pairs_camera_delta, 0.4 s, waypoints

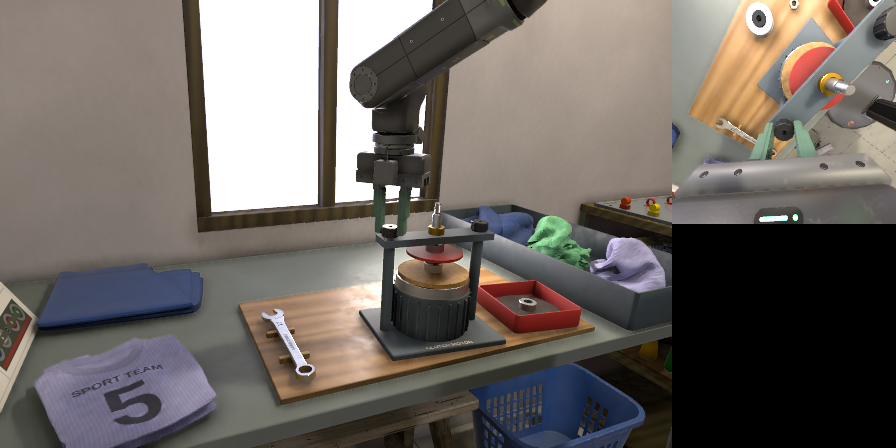R 91 4 763, -1 96 27, 89 13 -43, 28. Base. Camera 423, 2 -96 -28

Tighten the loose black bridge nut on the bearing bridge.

position x=-1 y=+1 z=+0 rotation rx=-0.4 ry=+49.2 rz=+14.2 grip=-27 | base forward=+0 left=+0 turn_left=+0.0
